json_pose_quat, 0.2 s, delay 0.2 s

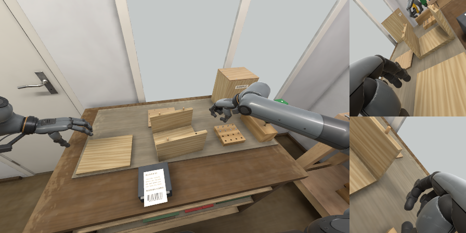R 570 -296 125, 0 0 -100, 90 44 0, 8, tips 17 29 108, 25 63 109, 6 44 75, -13 40 66. L 525 351 133, 10 -24 -97, -36 90 -26, 85, tips 17 4 123, 28 -97 125, 6 -98 125, -17 -97 122. Base. Head -8 43. Camera 132 -11 575, 73 -10 -68, -14 -99 0
{"right": {"position": [0.570, -0.296, 0.125], "rotation": [0.001, 0.529, 0.849, 0.001], "gripper": 0.008, "thumb": [0.017, 0.029, 0.108], "index": [0.025, 0.063, 0.109], "middle": [0.006, 0.044, 0.075], "ring": [-0.013, 0.040, 0.066]}, "left": {"position": [0.525, 0.351, 0.133], "rotation": [0.027, -0.189, 0.973, -0.128], "gripper": 0.085, "thumb": [0.017, 0.004, 0.123], "index": [0.028, -0.097, 0.125], "middle": [0.006, -0.098, 0.125], "ring": [-0.017, -0.097, 0.122]}, "base": [0.000, 0.000, 0.000], "head": [-0.137, 0.749]}

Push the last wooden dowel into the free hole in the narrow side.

{"right": {"position": [0.541, -0.379, 0.097], "rotation": [0.001, 0.564, 0.826, -0.001], "index": [0.026, 0.063, 0.109], "ring": [-0.013, 0.041, 0.066]}, "left": {"thumb": [0.017, 0.003, 0.123], "ring": [-0.017, -0.097, 0.121]}}
